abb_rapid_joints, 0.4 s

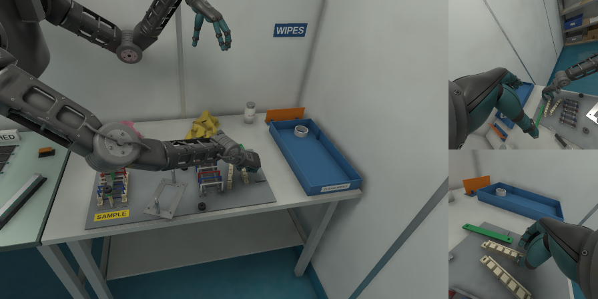R joints 44 13 -58 45 44 -29 34, 682 -92 860, 0 35 -94, 100 0 0, 24, tips 15 27 124, 24 65 125, 6 66 125, -10 40 66. L joints 46 15 -18 104 49 -98 -1, 567 96 1271, 1 -15 -99, -74 66 -10, 96, tips 15 12 123, 21 -106 124, 4 -106 125, -13 -107 122. Torso joints 520. Base. Camera 406 -808 1568, 20 75 -63, 98 -21 5
T_ROB_R: MoveAbsJ [44.3,13.3,-58.1,44.8,43.9,-28.9,34.5], vmax, fine, tool0;
T_ROB_R: g_MoveTo 23.6;
T_ROB_R: Set_thumb [15.2,27.0,123.9];
T_ROB_R: Set_index [23.6,65.0,125.0];
T_ROB_R: Set_middle [6.0,66.2,125.0];
T_ROB_R: Set_ring [-10.2,40.3,65.8];
T_ROB_L: MoveAbsJ [45.9,15.1,-18.0,104.3,48.7,-98.3,-0.7], vmax, fine, tool0;
T_ROB_L: g_MoveTo 96.0;
T_ROB_L: Set_thumb [15.0,12.0,123.1];
T_ROB_L: Set_index [21.1,-105.6,124.2];
T_ROB_L: Set_middle [4.0,-106.2,125.3];
T_ROB_L: Set_ring [-12.6,-106.9,121.5];
Set_torso [520.3];
Set_base [0.0,0.0,0.0];

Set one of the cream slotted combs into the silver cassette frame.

T_ROB_R: MoveAbsJ [45.2,9.4,-58.0,35.7,49.9,-25.0,26.9], vmax, fine, tool0;
T_ROB_R: g_MoveTo 23.9;
T_ROB_R: Set_thumb [15.3,27.0,124.9];
T_ROB_R: Set_index [23.6,66.0,125.0];
T_ROB_R: Set_middle [6.0,66.7,125.2];
T_ROB_R: Set_ring [-10.2,40.3,66.5];
Set_base [0.1,0.0,0.0];
